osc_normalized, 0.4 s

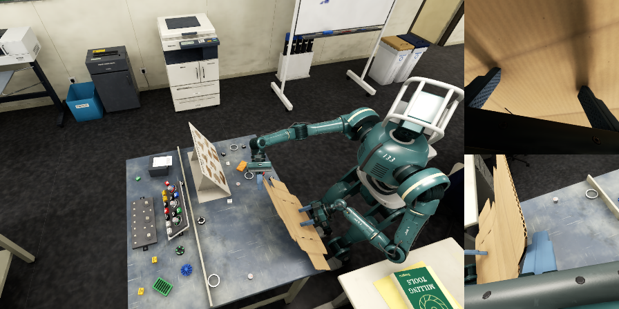R 659 -53 1047, 18 77 -61, 98 -18 6, 0. L 422 27 785, 84 -20 -51, 43 82 38, 110. Base. Camera 985 564 2009, -20 -65 -73, -96 28 1

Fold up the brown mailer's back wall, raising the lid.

[-0.314, 0.001, 0.024, -0.010, -0.112, 0.200, 1.00, 0.012, 0.010, -0.016, -0.150, 0.208, -0.105, -1.00, 0.000, 0.000, 0.000]
